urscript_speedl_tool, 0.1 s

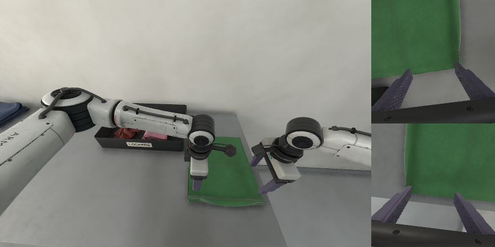R 279 477 210, 0 100 4, 5 -4 100, 93. L 41 476 221, 1 100 4, -6 4 -100, 92. Base. Head 6 43. Camera 569, 0 68 73, 100 0 0

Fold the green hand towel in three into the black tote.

speedl(in_tool([-0.002, 0.125, -0.004, 0.07, 0.00, 0.00]), a=5) # right
rq_move(63) # right
speedl(in_tool([0.000, -0.121, -0.007, -0.05, 0.00, 0.00]), a=5) # left
rq_move(64) # left
set_base([0.000, 0.000, 0.00])
set_head([0.00, 0.00])
